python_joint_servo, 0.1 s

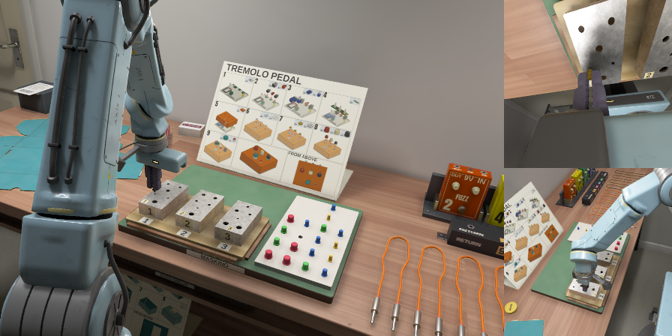R joints -18 27 5 116 -15 44 14, 473 169 953, 0 0 -100, 0 -100 0, 5. Torso joints 520. Base. Camera -200 -325 1441, 82 32 -47, 39 -92 6
arm.servo_j([-0.322, 0.464, 0.085, 2.017, -0.257, 0.763, 0.251])
arm.gripper.move(0.005)
torso.move(0.520)
base.move(0.000, 0.000, 0.000)

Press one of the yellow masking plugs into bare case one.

arm.servo_j([-0.321, 0.473, 0.084, 2.019, -0.254, 0.751, 0.253])
arm.gripper.move(0.000)
